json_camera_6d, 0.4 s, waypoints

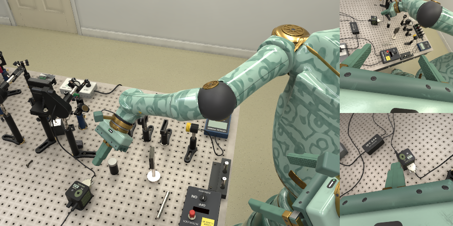R -221 147 933, -54 84 9, -69 -50 52, 0. L 186 119 534, -52 -1 85, 70 -58 42, 110. Camera 933, 0 -71 -71
{"right": {"position": [-0.221, 0.147, 0.933], "rotation": [-0.478, -0.216, -0.851, -0.692, -0.504, 0.517], "gripper": 0.000}, "left": {"position": [0.186, 0.119, 0.534], "rotation": [-0.492, -0.814, -0.307, 0.697, -0.580, 0.422], "gripper": 0.110}}

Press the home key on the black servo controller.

{"right": {"position": [-0.235, 0.182, 0.950], "rotation": [-0.474, -0.221, -0.852, -0.689, -0.510, 0.515], "gripper": 0.000}, "left": {"position": [0.186, 0.119, 0.534], "rotation": [-0.492, -0.815, -0.307, 0.697, -0.580, 0.422], "gripper": 0.110}}
